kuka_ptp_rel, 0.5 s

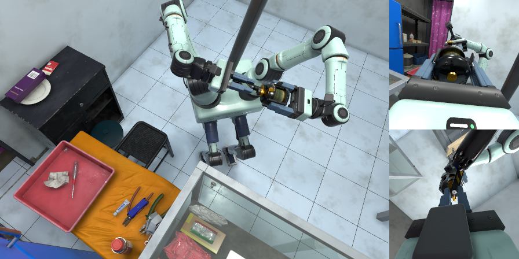R joints 2 -39 3 114 58 70 121, 189 -96 518, 42 88 -21, -80 47 38, 19. L joints -9 6 9 95 77 97 78, 235 -28 511, -42 -88 21, -90 44 4, 76. Torso joints 153. Camera 632 -415 1158, -45 15 -88, 24 97 4

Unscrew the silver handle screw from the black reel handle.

R: PTP_REL {A1 0.02, A2 0.04, A3 0.02, A4 -0.05, A5 -0.03, A6 0.02, A7 0.13}
R: GRIP(0.2)
L: GRIP(37.0)
